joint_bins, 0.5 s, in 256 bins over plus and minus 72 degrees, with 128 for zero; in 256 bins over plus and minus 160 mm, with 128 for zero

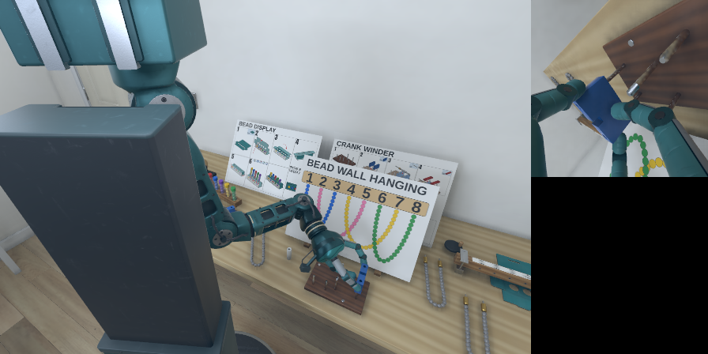R joints 59 4 85 -72 -91 -48, 116 -423 71, -28 -66 -70, 94 -4 -35, 49, tips 0 -50 152, -1 -1 147, -40 23 152. Torso joints 799. Base. Camera -383 -235 738, 83 9 -56, 9 -100 -3

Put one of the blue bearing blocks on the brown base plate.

136 133 131 145 125 105 59 128 128 128 128 128 128 128 128 128 128 128 128 128
